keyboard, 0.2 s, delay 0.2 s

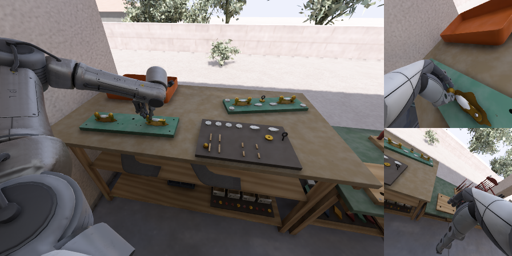R 613 228 83, 0 100 0, 49 0 87, 104, tips 9 -10 133, 25 112 135, 7 113 135, -11 113 131. L -214 416 611, -1 100 0, 85 1 -53, 12, tips 16 -36 134, 26 -63 135, 7 -64 135, -11 -44 65. Base. Head 29 39. Camera 482, 0 63 78, 100 0 0

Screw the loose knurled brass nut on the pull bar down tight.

L> w1 e18 x12 ring 0 0 -1
